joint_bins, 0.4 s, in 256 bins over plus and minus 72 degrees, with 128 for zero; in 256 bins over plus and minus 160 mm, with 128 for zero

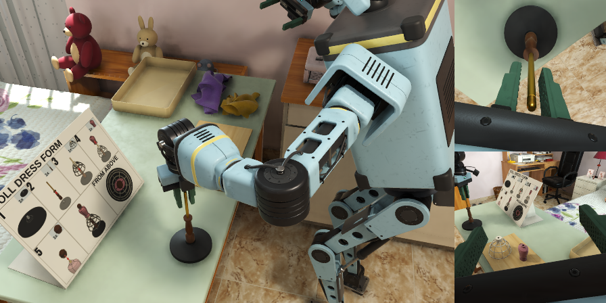R joints 40 67 -12 132 -62 29 -55, 440 -181 398, 43 90 -7, 88 -40 27, 110. L joints 49 90 -34 113 87 -82 164, 374 496 190, -1 1 -100, -63 -78 0, 22. Torso joints 432. Base. Camera -107 1126 1040, 37 -66 -66, -88 -48 -2

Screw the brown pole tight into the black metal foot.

128 128 128 128 128 128 128 255 128 128 128 128 128 129 131 1 128 128 128 128
